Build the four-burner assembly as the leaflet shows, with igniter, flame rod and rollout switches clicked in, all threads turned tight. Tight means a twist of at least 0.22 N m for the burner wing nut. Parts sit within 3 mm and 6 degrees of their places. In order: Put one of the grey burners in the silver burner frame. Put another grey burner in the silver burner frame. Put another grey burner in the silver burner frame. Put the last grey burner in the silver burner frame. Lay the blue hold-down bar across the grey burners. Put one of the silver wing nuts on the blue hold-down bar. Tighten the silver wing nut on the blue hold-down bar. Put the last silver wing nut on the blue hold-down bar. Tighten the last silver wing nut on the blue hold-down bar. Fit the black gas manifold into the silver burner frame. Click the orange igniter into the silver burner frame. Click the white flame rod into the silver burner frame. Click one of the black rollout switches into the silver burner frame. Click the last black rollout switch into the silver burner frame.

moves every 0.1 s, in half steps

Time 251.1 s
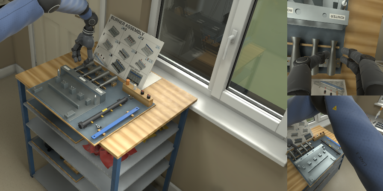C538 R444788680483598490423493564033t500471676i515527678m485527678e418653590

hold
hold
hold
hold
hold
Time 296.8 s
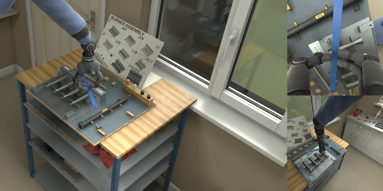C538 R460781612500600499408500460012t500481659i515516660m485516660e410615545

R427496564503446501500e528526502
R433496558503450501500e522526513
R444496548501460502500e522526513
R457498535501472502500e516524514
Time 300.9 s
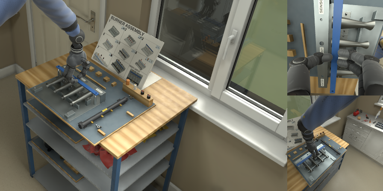C538 R445783628499600500434499425013t500481659i515516660m485516660e414620548

R497504499499502498500
R497512499
R497514499499502498500
R497510499
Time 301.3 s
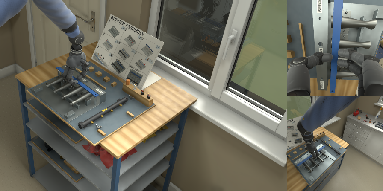C538 R445785628500600499433499426013t500481658i515516660m485517660e415622550

R497508499
R499512498
R499514498
hold
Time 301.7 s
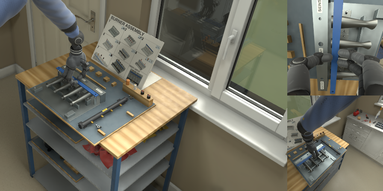C538 R445785628500600499433500426013t500481658i515517660m485517659e416622550

Rt500510496i500491497
hold
R496510497
R496502497
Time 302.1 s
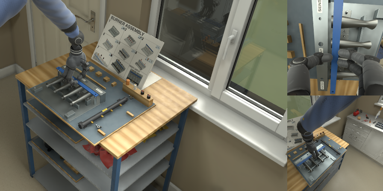C538 R445785628500600499433500426013t500482658i515517660m485517659e415622550

R496494497
R496486497
R498480496
R498482496
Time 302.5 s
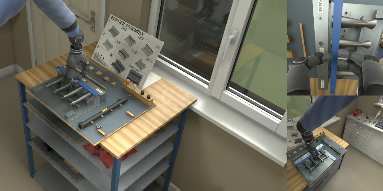C538 R445784628500600499433499426012t500481659i515516660m485516660e415621549

hold
hold
hold
hold
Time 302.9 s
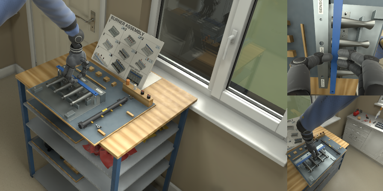C538 R445783628500600499433499426012t500481660i515516660m485516660e414620549

hold
hold
R496502497
R496510497500498500500
R497514499
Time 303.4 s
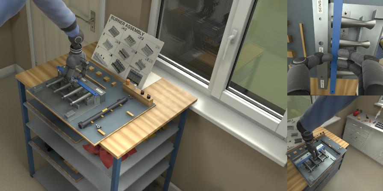C538 R444785628500600499433499425012t500481660i515516660m485516660e415621549

R499510498
R499508498
R498506496e505512515
hold
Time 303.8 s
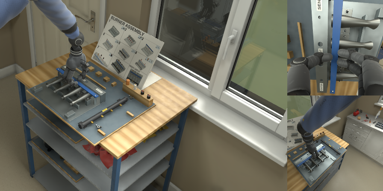C538 R445787628500600499434499425012t500481659i515516661m485516660e416623551

hold
hold
Rt500508495i500494497m500494498
Rt500503498i500498499m500498499
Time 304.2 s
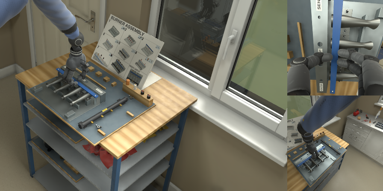C538 R445787628500600499434499425012t500481659i515516661m485516660e415622551

Rt500499500i500501500m500501500
Rt500497500i500502500m500502500
Rt500496501i500504500m500504500
Rt500494501i500505500m500505500
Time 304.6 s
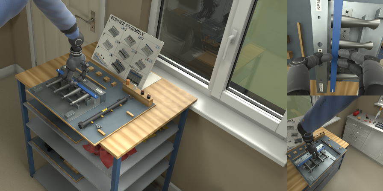C538 R445787628500600499434499425015t500480659i515518661m485518660e415622551

R497496499m500503500
Rt500495501
R499496498t500494501i500503500m500503500
R505482497500504500500t500489501i500507500m500507500
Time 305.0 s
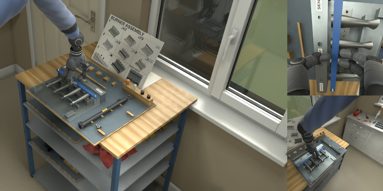C538 R445787628500600499434499425024t500475659i515522661m485521660e415622551

R516470496500512500500
R540470495500526500500t500496499i500504499
R565480492500540500500t500502499
R585490491500552500500
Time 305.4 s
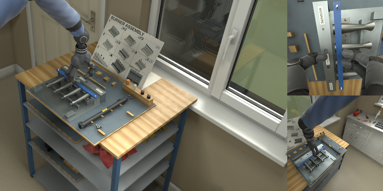C538 R453782627500600499421499438037t500468659i515528660m485528660e417623547

R597494492500558500500
R601492492501560497500t500501500
R597492489501560497500e534546501
R597492489501560497500
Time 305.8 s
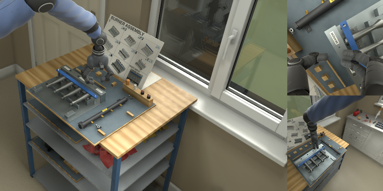C538 R475782626499600500402499478035t500470659i515528660m485528660e424631544

R598490491499560498500
R598492491499560498500
R598492491501560497500
R598492491501560497500
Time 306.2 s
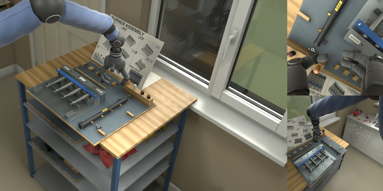C538 R496781624499600500403499523035t500470659i515528660m485528660e431641544

R597492492501558497500
R586496493499554498500
R570502492499544498500
R544524494501528497500
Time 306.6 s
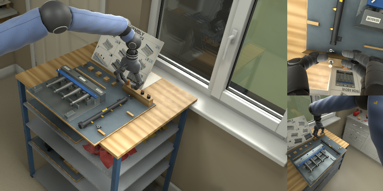C538 R515781623499600499419500559035t500470659i515528660m485528660e436652548

R521546496501514497500
R507550496
R501540497
R496520497
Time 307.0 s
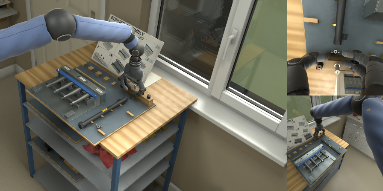C538 R519791622500600500423500564035t500470659i515528660m485528660e439660549

hold
hold
hold
hold
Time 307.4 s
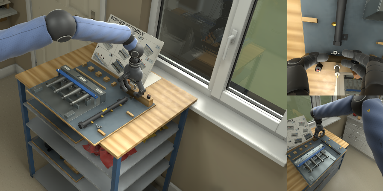C538 R519791622500600500423500564035t500470659i515528660m485528660e440661549

hold
R494508496
R492518493501498502500
R494524492
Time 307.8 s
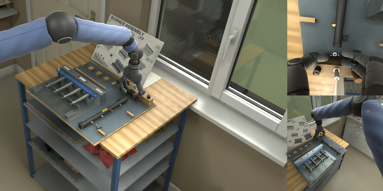C538 R518795622499600500422500563035t500470659i515528660m485528660e440662549

R497520495
R496518497
R496518497t500504500i500496500m500496500
R496518497t500505500i500495500m500495500
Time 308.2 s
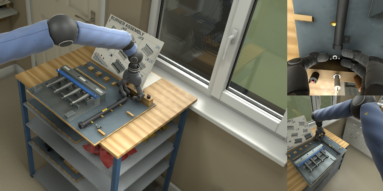C538 R518800621499600500422500563032t500472659i515526660m485526660e441665549

R496514497m500495500
R496506497t500503500i500495500m500495500
Rt500503500i500501500m500495500
Rt500503500m500495500
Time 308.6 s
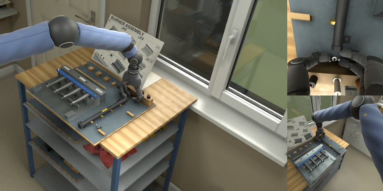C538 R518802621499600500422500563023t500476659i515523660m485520660e442667549

Rt500503500m500495500
Rt500504500m500495500
Rt500504500m500495500
Rt500504500m500495500
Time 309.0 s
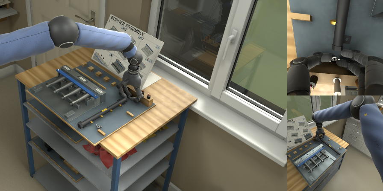C538 R518802621499600500422500563017t500481659i515525660m485514660e442667549

Rt500504500m500495500
Rm500495500
Rt500503499m500495499
Rt500500499i500499500m500498499
Rt500502497i500497499m500497497
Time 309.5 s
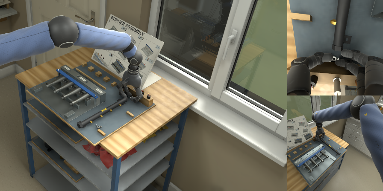C538 R518801621499600500422500563013t500482659i515525660m485511661e442667549

Rt500504497i500496499m500496497
hold
Rm500495498
R496488497t500505498
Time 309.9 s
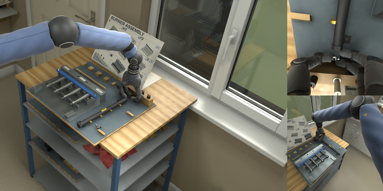C538 R518801621499600500422500563012t500483659i515522659m485512661e442667549

R498478496e496500513
R498458496i500498499m500494497
R496438497
R496422500
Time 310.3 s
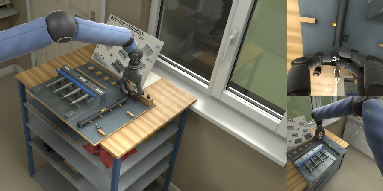C538 R518792621500600500422500563011t500483659i515520658m485512661e440661548

R495416498
R487430500500494500500
R473450505500488500500
R450474512500474500500
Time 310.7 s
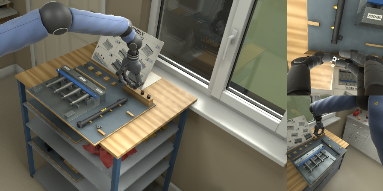C538 R514779623500600500418500558010t500483659i515520658m485512661e436652547

R426490517500460500500
R408498522500452500500
R399496526500448500500
R395496526500444500500e473462518
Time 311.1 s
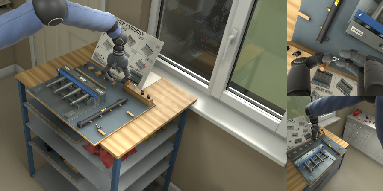C538 R498779628500600500405500530010t500483659i515520658m485512661e431643546

R396498525500444500500
R395496526501444502500
R397496527501444502500
R397498527501444502500
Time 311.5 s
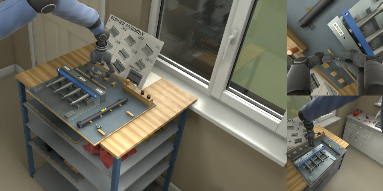C538 R473780635501600500401501483010t500483659i515520658m485512661e424633549

R397498527501444502500
R395496526501444502500
R396498525501446502500e470476538
R395498528501446502500
